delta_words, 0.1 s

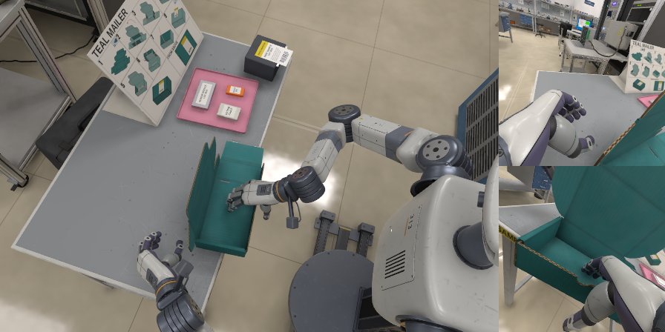R 69 983 341, -15 98 -11, -97 -13 20, 93, tips 15 -7 124, 21 100 125, 4 102 125, -13 101 122, -28 101 104. L -136 878 225, 21 64 74, 96 1 -28, 40, tips 15 -19 124, 21 -74 125, 4 -74 125, -12 -75 122, -28 -77 109. Base. Camera 994, 6 89 44, 100 -7 0

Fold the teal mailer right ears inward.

R right 3 down 14 tipnear 1 tipright 3 close 15t500500500i500500500m498479502r500500500l500500500 L left 2 down 2 away 1 tipaway 0 open 1t500500500i500500500m500499501r500499500l500500500 B500500500
